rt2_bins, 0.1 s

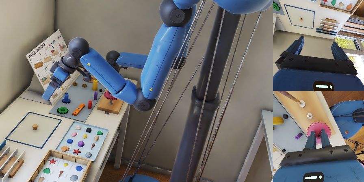R 347 -235 98, -6 -16 -99, -93 38 0, 21. L 482 285 356, 43 0 -90, 0 100 0, 94. Base. Camera 31 1371 1071, 10 -86 -50, -97 -20 15

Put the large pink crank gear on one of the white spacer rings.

0 128 128 126 128 128 126 255 128 128 128 128 128 128 0 128 128 128
